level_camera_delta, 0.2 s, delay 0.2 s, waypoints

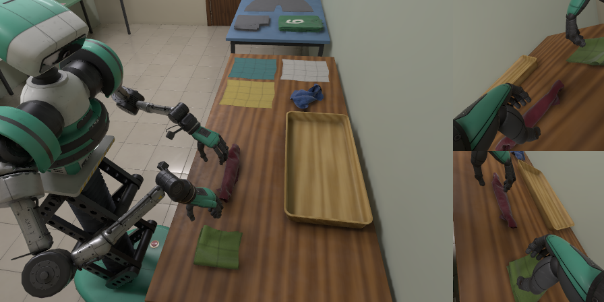R -105 792 600, -9 99 -6, 85 11 51, 51, tips 15 14 124, 21 80 125, 4 80 125, -13 80 122, -27 83 109. L -76 799 857, 16 98 -7, -90 18 40, 55, tips 15 -12 124, 21 -82 125, 4 -82 125, -13 -82 122, -27 -85 109. Base. Camera 1680, -2 66 75, 100 3 0

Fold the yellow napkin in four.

R471505496505528485503t500499500i500501500m500501500r500501500l500501500 L468505483500495499501t500501500i500499500m500499500r500499500l500499500 B500500500
